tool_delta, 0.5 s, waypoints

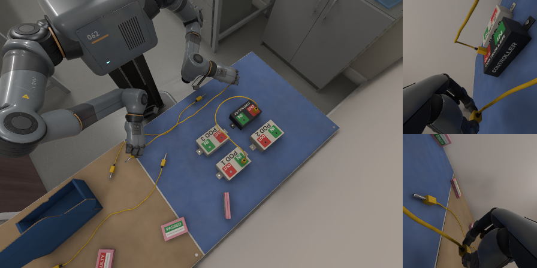R -279 728 177, -44 77 -46, 39 -30 -87, 1, tips 14 35 122, 25 59 124, 6 45 63, -14 42 57. L 147 728 527, 49 77 40, -84 29 46, 2, tips 15 -32 123, 24 -58 125, 6 -45 63, -13 -42 57. Base. Camera 800, -1 94 33, 100 1 0

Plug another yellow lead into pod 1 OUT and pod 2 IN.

R496587444523523512499t506522492i498479491m500500500r500500500 L476430450478524489498t503483494i498516493m500500500r500499500
